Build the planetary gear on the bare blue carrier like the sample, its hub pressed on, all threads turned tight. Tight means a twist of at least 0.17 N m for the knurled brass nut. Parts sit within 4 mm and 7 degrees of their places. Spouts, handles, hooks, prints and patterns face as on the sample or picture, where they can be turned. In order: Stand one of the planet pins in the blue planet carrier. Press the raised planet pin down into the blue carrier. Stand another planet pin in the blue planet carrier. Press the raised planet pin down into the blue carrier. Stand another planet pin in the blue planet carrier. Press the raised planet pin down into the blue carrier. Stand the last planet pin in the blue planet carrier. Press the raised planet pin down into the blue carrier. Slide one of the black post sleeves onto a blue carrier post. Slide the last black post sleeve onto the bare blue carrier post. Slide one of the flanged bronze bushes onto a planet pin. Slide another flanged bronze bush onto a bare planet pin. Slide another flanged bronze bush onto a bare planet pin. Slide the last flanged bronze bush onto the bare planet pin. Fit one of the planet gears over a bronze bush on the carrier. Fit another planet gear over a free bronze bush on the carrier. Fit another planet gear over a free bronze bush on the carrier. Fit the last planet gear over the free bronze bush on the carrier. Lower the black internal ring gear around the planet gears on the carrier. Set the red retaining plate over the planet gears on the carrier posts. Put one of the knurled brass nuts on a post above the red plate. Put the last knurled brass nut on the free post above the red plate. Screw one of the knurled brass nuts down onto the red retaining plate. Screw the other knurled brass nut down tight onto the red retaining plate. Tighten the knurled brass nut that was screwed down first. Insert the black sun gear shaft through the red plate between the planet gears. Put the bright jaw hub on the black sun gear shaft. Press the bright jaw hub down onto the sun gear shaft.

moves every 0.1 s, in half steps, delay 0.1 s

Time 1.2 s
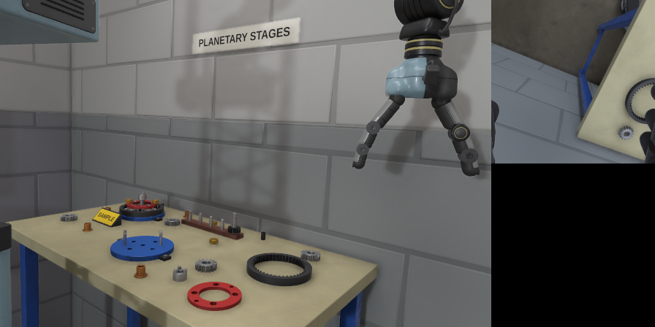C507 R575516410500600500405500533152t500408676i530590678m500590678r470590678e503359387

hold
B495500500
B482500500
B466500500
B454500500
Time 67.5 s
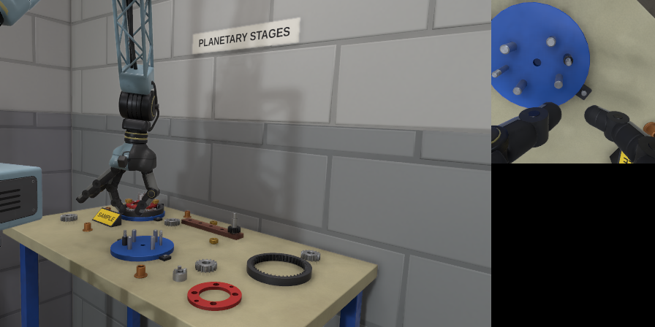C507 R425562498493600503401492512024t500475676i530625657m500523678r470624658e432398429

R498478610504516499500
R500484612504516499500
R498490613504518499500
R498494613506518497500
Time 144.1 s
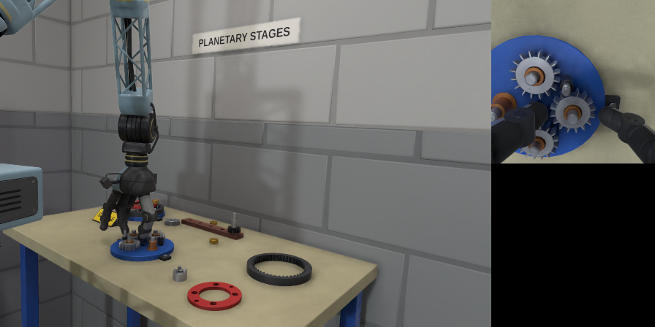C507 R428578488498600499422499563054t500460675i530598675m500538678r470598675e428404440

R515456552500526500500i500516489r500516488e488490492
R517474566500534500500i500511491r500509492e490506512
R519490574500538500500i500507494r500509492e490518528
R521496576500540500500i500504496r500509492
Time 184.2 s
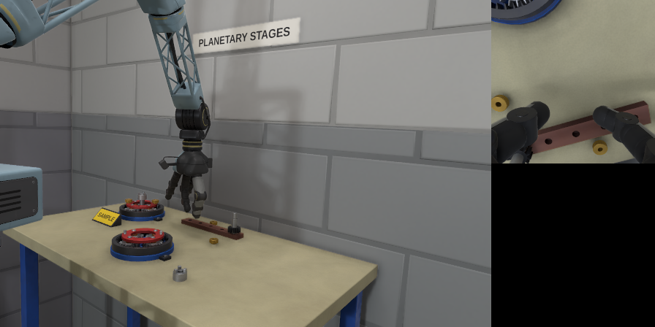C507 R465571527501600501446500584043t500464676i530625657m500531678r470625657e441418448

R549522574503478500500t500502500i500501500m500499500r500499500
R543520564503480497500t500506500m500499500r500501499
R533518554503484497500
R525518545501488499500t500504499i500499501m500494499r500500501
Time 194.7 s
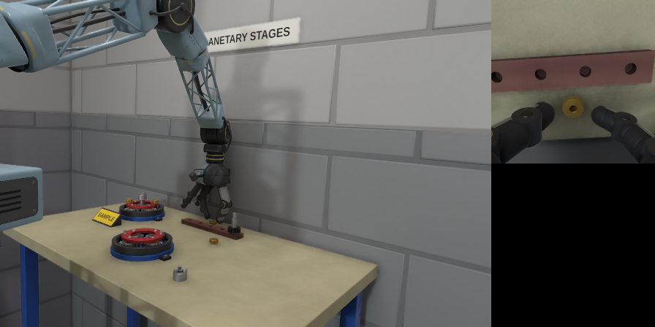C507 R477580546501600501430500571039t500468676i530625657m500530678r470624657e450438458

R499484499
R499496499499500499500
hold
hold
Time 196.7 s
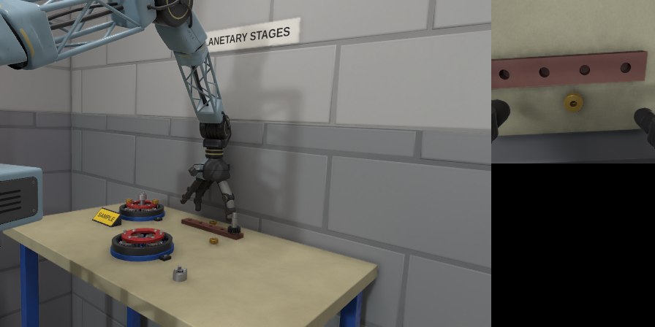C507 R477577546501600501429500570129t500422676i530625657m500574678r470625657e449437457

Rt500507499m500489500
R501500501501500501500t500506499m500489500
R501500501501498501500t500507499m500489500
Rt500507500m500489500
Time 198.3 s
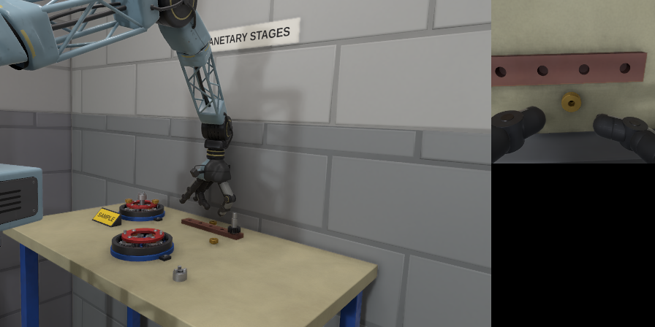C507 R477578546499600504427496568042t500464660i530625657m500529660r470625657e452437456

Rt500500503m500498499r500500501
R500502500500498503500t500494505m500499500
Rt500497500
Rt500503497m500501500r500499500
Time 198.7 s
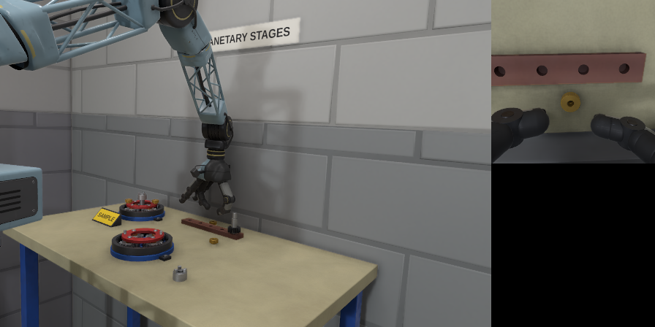C507 R477578546497600504426495567041t500463661i530625657m500527660r470624658e453438455

R500500500503500500500
R500500500
R500500500501498501500t500503499
Rm500498499
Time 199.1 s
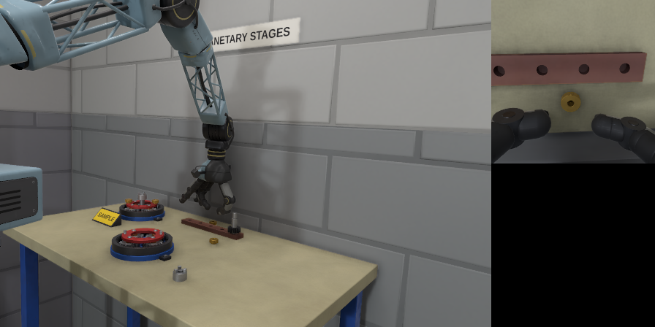C507 R477578546497600505426494567038t500467658i530625657m500528660r470619662e453437455

R500502500t500501500m500499500
Rt500501500m500499500
R500500500501498501500t500501500m500501501r500505496
R500500500t500502500
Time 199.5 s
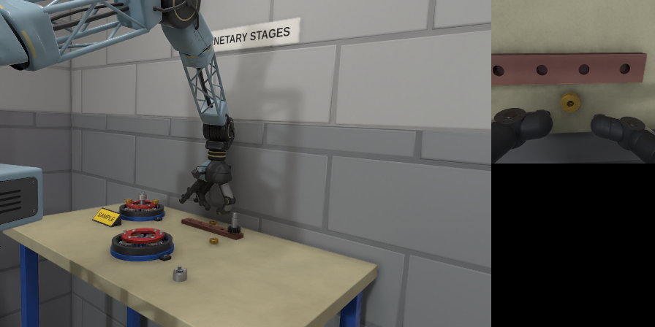C507 R477578547496600505425494566036t500468658i530625657m500527660r470620662e454438454

R500502500
Rr500504496
R499502501501498501500
hold
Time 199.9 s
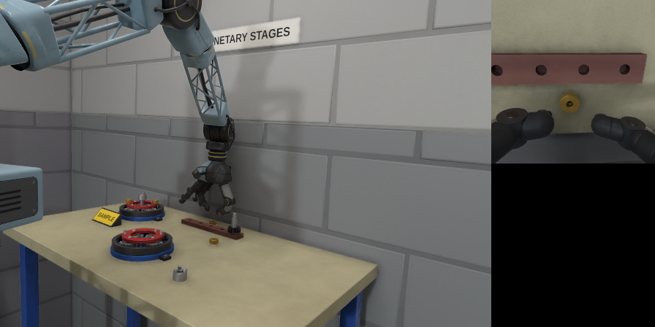C507 R476579547496600506425493565035t500470658i530625657m500528660r470622659e455438454

Rr500504496
R500502500
hold
hold
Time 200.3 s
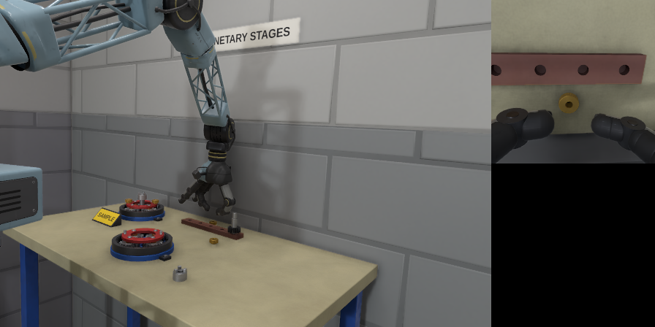C507 R476579547495600506424492565035t500470658i530625657m500528660r470622660e455438454

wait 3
R500510500
R500522500
R501536501
R501540501
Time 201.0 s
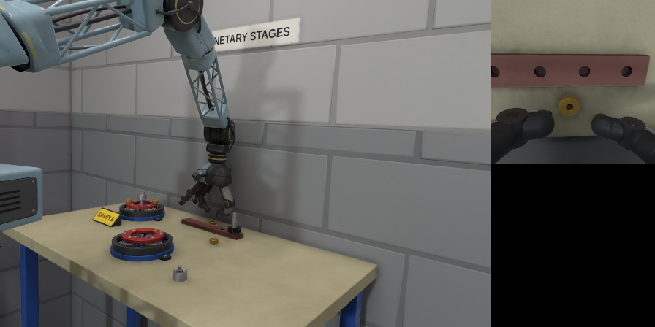C507 R477582547495600506424492565035t500470658i530625657m500528660r470622660e455441455

R500534500
R500520500
R499510499
hold
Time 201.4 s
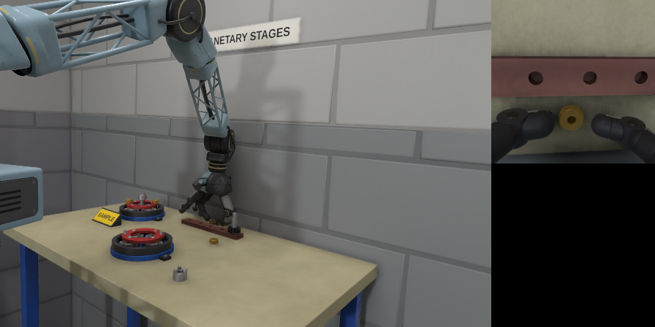C507 R477588547495600506424492565035t500470658i530625657m500528660r470622660e456444457

hold
hold
hold
R500502500
R500504500
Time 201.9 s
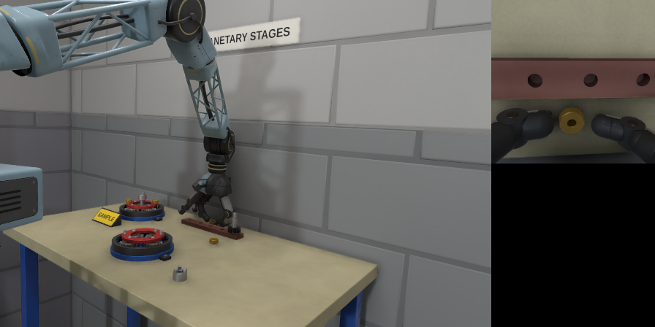C507 R477589547495600506424492565035t500470658i530625657m500528660r470622660e456444457

R500504500
R500504500
R500504500
R500506500
R500500500
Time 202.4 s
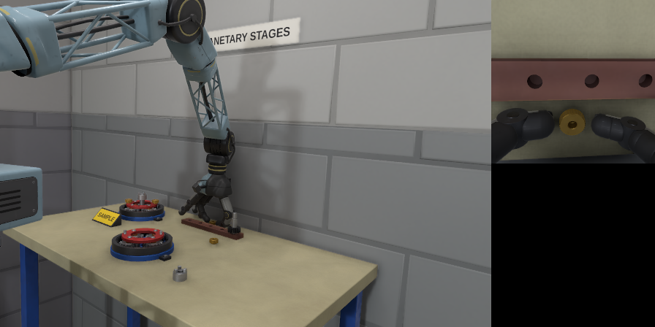C507 R477589547495600506424493565034t500470657i530625657m500528660r470622660e456445457

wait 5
Rt500502501m500498500r500503497
Rt500505501m500495500
Rt500504500m500495500
Rt500504500m500495500
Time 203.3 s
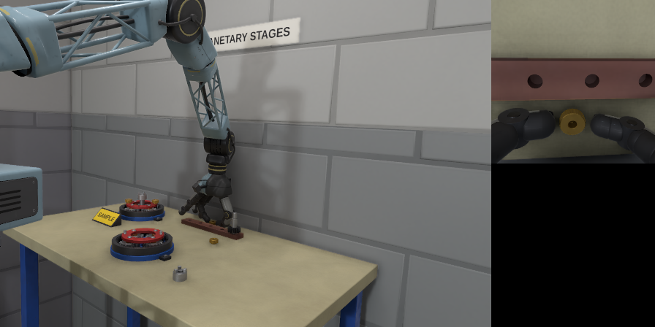C507 R477589547495600506424493565029t500473658i530625657m500525660r470621660e456445457

Rt500503500m500495500
R499500501m500495500
Rt500503500m500495500
Rt500499499m500498499
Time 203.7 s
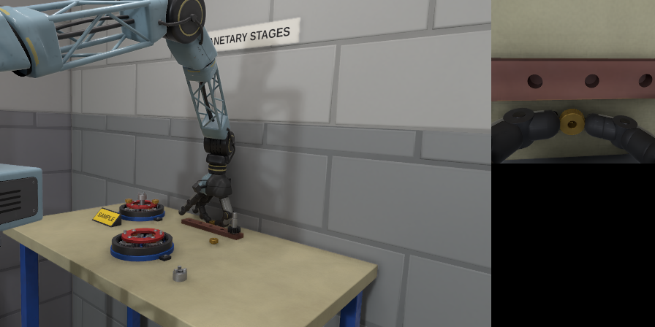C507 R477589547495600506424492565021t500475658i530625657m500520661r470621660e456445457

Rt500501498i500498502m500496497r500501499
Rt500502498i500493506m500495496r500496503
Ri500491507m500495498r500493506
Rt500504499i500492507r500493505
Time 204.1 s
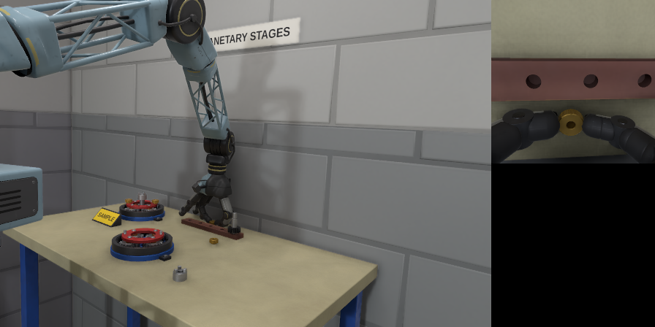C507 R477589547495600506424492565020t500475657i530619662m500518659r470615665e456445457

Ri500492506m500495499r500495503
Ri500492506r500496503
Rt500504499i500492505m500494498r500493504
Ri500493505r500493504
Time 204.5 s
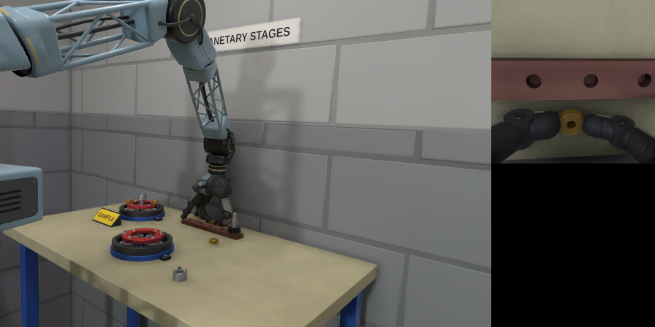C507 R477589547495600506424492565019t500476657i530609669m500519660r470609670e456445457

Ri500494503r500496502
Ri500495503m500494497r500495503
Ri500498501r500494503
R501498499i500495502
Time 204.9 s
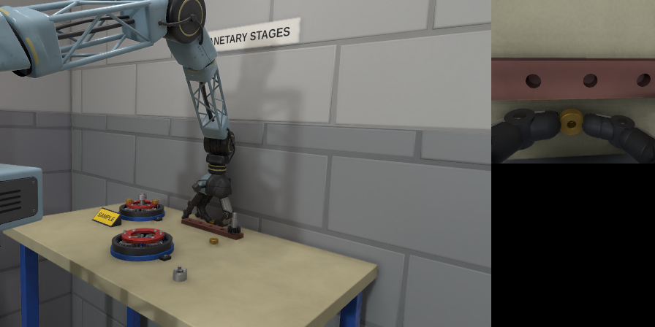C507 R477589547495600506424492565019t500476658i530605672m500519660r470603673e456445457

R501488499
R497472494499498499500i500495502r500496502
R488454478499492499500i500494503r500496502
R478444455500482500500
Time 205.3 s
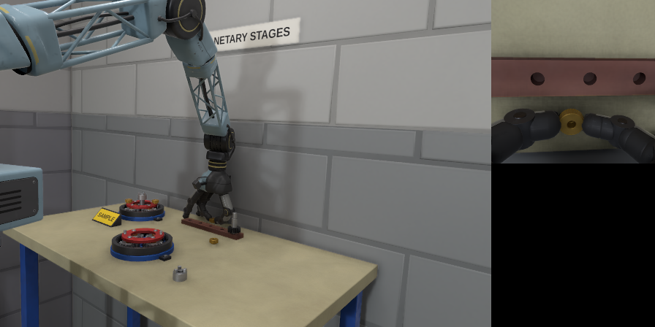C507 R476584545495600506423493563019t500476658i530599674m500519660r470598675e456440455

R469448428500474500500
R460460409497466500500
R453468402497462500500
R453474399497462500500
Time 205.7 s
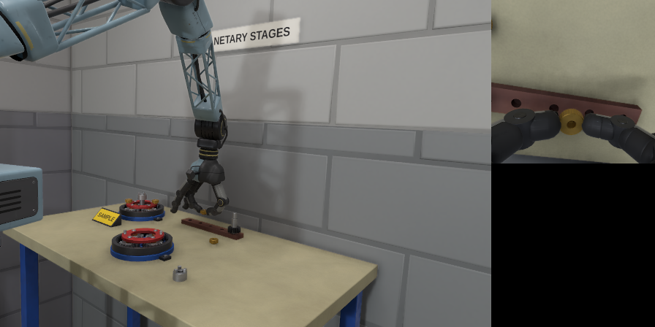C507 R468575528495600505410493544019t500476658i530596676m500519660r470596676e455424443

R455476398497462500500
R452480397496462501500
R450484399497462503500
R455490398499462501500
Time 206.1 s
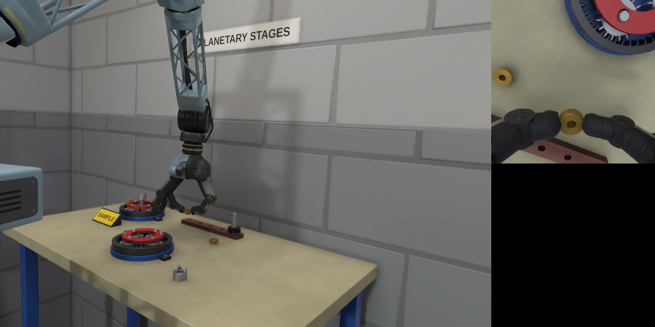C507 R459571509494600502402494521019t500476658i530596676m500519660r470596676e454415434

R455496400497462500500
R456502408497466500500
R464512425497472500500
R475518444499478501500
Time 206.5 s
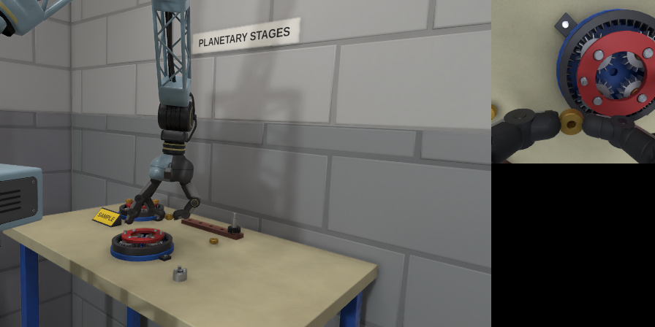C507 R449571487494600500400494493019t500476658i530596676m500519660r470596676e451405423

R487520468499488501500
R495518486499496501500
hold
R499504499
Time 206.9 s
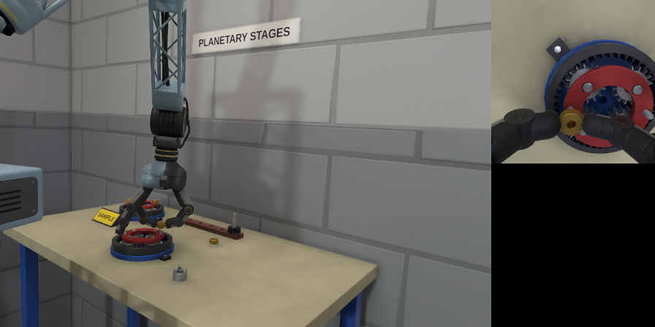C507 R447574483494600499401494487019t500476658i530596676m500519660r470596676e452406423

R500500500
hold
hold
R501502501497500503500
R500502503494500503500
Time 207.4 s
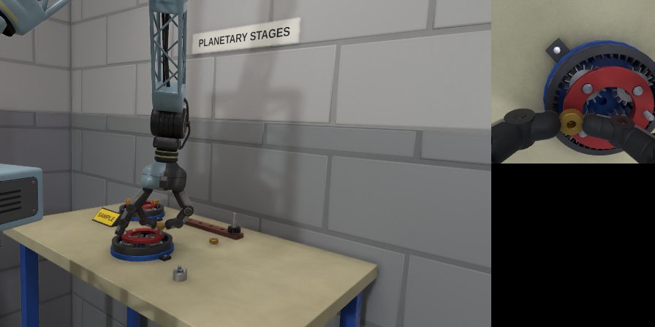C507 R447575483493600499401493487019t500476658i530596676m500519660r470596676e453406423

R501506501
R500506500
R500506500
R500506500
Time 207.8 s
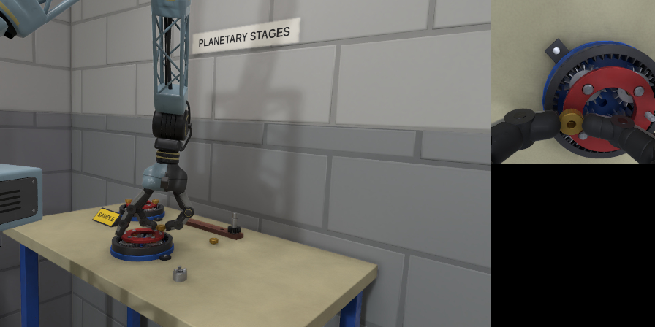C507 R447576483492600497401492488019t500476658i530596676m500519660r470596676e454408424

R500506500
R500504500
R500502500
hold
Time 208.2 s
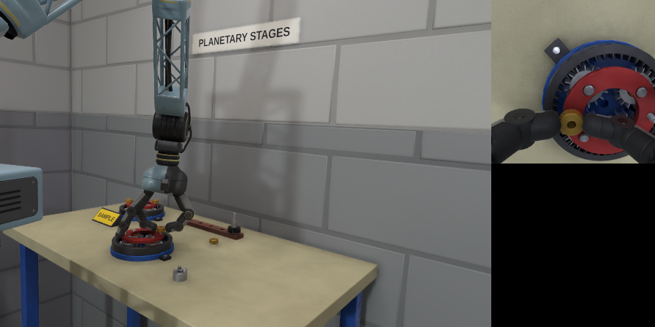C507 R447577483492600497401492488021t500476658i530595676m500520661r470596676e454408425

hold
Rt500502499i500499500m500495498r500499500
Rt500501500m500499500
Rt500499500i500501500m500501500r500501500
Ri500501500r500501500
Rt500499500m500501500
Rt500498500
Rt500496500m500503500
Rt500492501i500511494m500509499r500510494
Rt500495500i500517490m500507499r500516490
Rt500498500i500516490r500520487
Ri500516489m500501500r500518488
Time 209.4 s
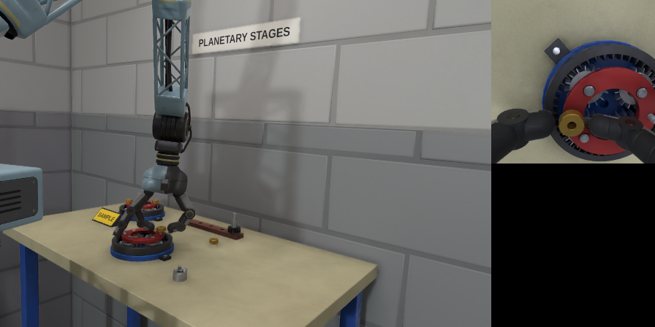C507 R447577483492600497401492488034t500470658i530605671m500527660r470604671e454408425

Ri500513490
Rr500507494
Ri500505496
Rr500502498
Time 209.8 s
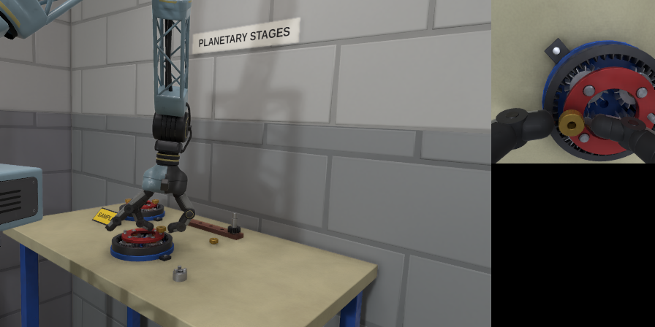C507 R447577483492600497401492488035t500470658i530622659m500528660r470623659e454408425

R500498500i500501499
Rr500501499
Ri500501499
hold
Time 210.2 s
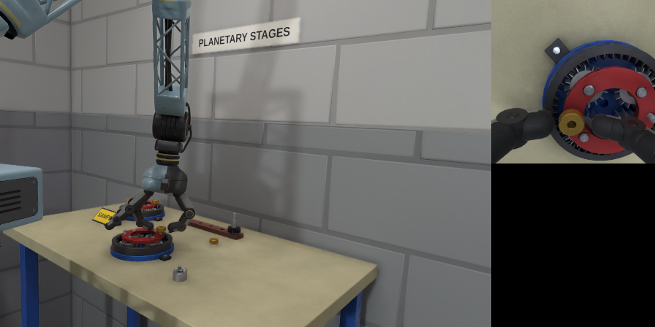C507 R447577483492600497401492488035t500470658i530623659m500528660r470624657e454408425

Ri500504496
Ri500503497
R500496500
R500480500
R507466502500502500500
R533462516500514500500
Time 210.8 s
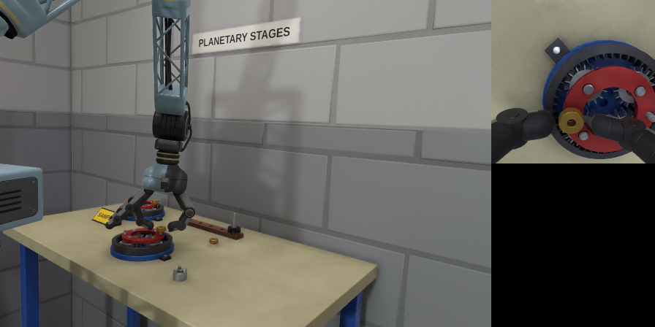C507 R447574483492600497401492488035t500470658i530622659m500528660r470624657e453406422

R561472534501524501500
R583494546501532501500
R594514549501538499500
R594528552501538499500
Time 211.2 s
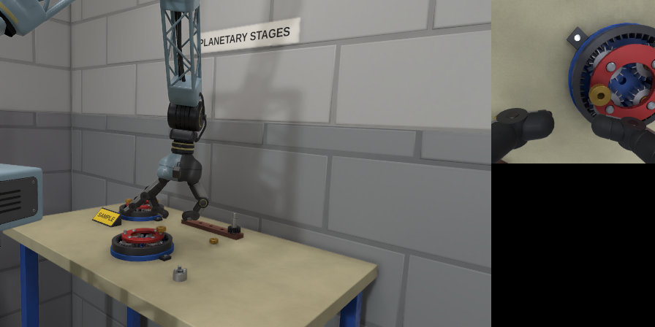C507 R461570490492600499401492506035t500470658i530622659m500528660r470624657e458410422

R589536549501536499500
R575546540503530497500
R557550529502524496500
R532542517500514497500
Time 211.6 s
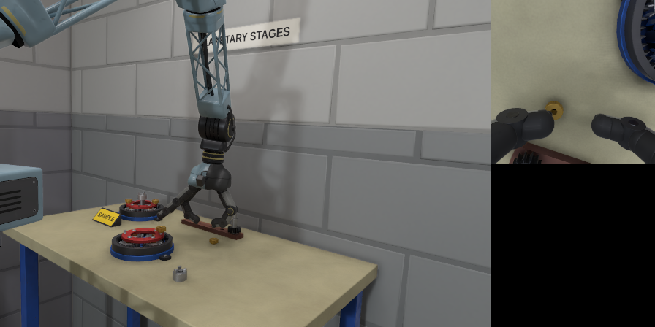C507 R477577499492600501404492528035t500470658i530622659m500528660r470624657e464418426

R512530508
R503514500
R499504499501500499500
hold
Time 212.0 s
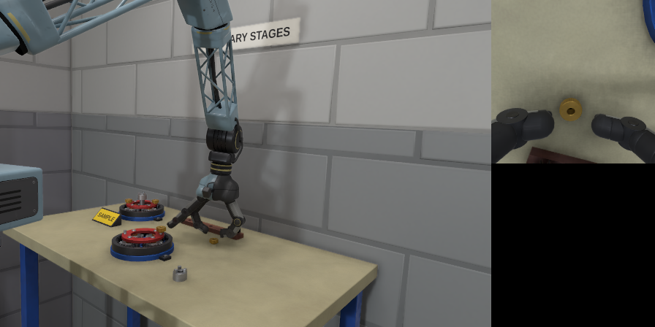C507 R481584501493600501406493534035t500470658i530622659m500528660r470624657e466424430

hold
R499512499
R499522499
R499524499
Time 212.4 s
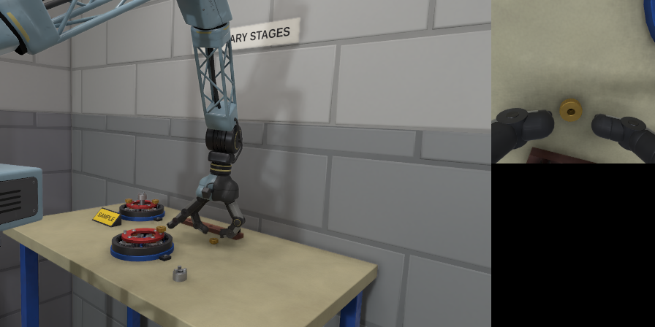C507 R481585501493600502406493535035t500470658i530622659m500528660r470624657e467425431

R500518500
R500510500
hold
hold
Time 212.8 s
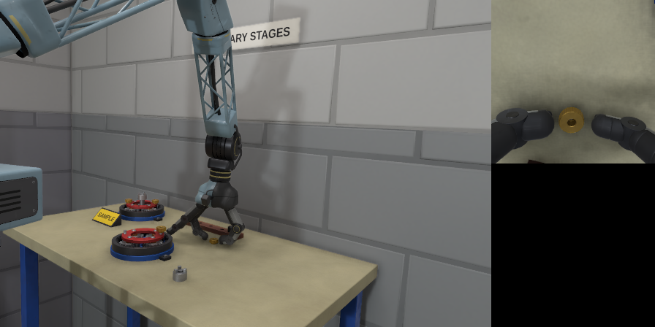C507 R481589501493600502406493534035t500470658i530622659m500528660r470624657e467427432

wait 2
R500502500
R500504500
R500506500
R500506500
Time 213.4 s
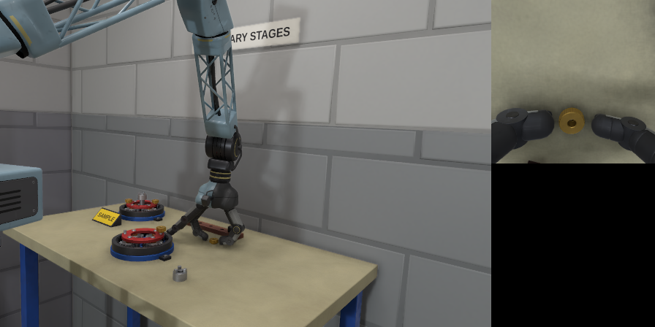C507 R481589501493600502406493535035t500470658i530622659m500528660r470624657e468427433

R499504499
R500500500
hold
R500500500
hold
Rt500500501
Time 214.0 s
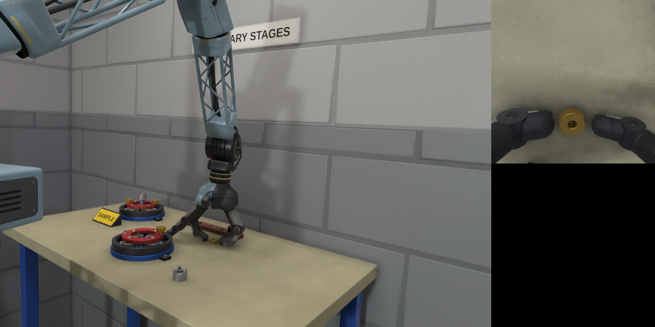C507 R481589501493600502406493534035t500470658i530622659m500528660r470624657e467427433

hold
Rt500503500i500502498m500497500
Rt500505500m500495500
hold
Rm500495500
Rt500503500m500495500
Rm500495500
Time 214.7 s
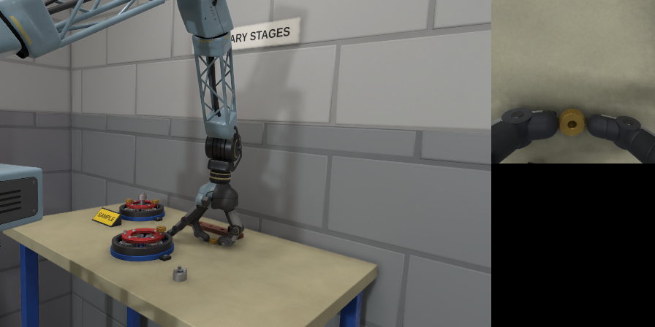C507 R481589501493600502406493535025t500474658i530621660m500522660r470624657e467427433

Rt500503500m500495500
Rt500499499m500499499
Rt500501499i500501499m500497498r500496504
Rt500502498i500495504m500495497r500493506
